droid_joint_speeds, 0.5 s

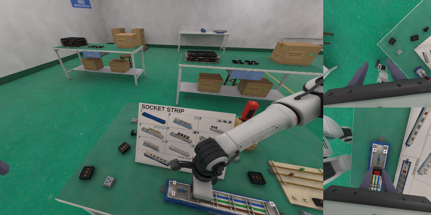R joints 97 45 -126 135 -109 65 28, 284 -180 852, 0 0 -100, 90 -43 0, 31. L joints 119 74 -94 119 108 -107 -104, 350 340 1108, 0 1 -100, 49 -87 0, 68. Torso joints 404. Base. Camera 154 -21 1386, 77 -19 -61, -24 -97 0

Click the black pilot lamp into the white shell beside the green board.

[-0.05, 0.00, -0.02, -0.01, -0.09, -0.03, 0.02, 1.00, 0.00, 0.00, 0.00, 0.00, 0.00, 0.00, 0.00, 0.47, 0.000, 0.000, 0.000, 0.000]
